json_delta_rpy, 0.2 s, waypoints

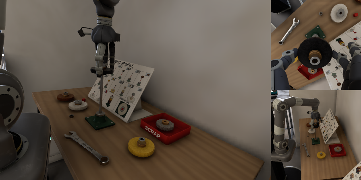R 356 343 255, 0 0 -100, 39 92 0, 90, tips 0 -60 176, 30 97 176, 0 53 178, -30 98 176. Camera 199 -324 374, 42 86 -28, 91 -41 11

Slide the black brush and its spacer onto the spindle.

{"arm": {"position": {"x": -0.3, "y": -0.6, "z": -25.8}, "rotation": {"roll": 0.1, "pitch": -0.1, "yaw": 0.0}, "grip": 0.50, "thumb": {"thumb_x": 0.0, "thumb_y": 14.1, "thumb_z": -0.3}, "index": {"index_x": 0.0, "index_y": -0.4, "index_z": 0.2}, "middle": {"middle_x": 0.0, "middle_y": -20.2, "middle_z": -2.0}, "ring": {"ring_x": 0.0, "ring_y": -0.4, "ring_z": 0.2}}}
